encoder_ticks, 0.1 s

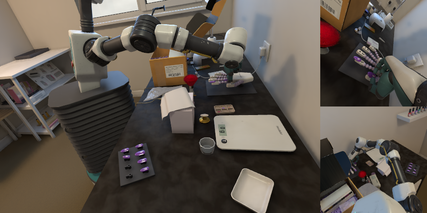R joints -32 118 54 -2 62 78, 548 -558 819, 3 -9 -100, 67 74 -5, 5, tips 17 32 107, 18 60 108, 7 45 63, -10 43 56, -22 42 51. Torso joints 137. Base. Camera -21 -1057 1195, 32 77 -55, 87 -47 -16
1683,3391,2657,2025,2758,2932,5,17,32,107,18,60,108,7,45,63,-10,43,56,-22,42,51,137,0,0,2048

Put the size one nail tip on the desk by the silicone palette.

1682,3386,2673,2021,2733,2929,0,18,40,103,19,52,104,7,45,64,-10,42,56,-22,42,51,137,0,0,2048
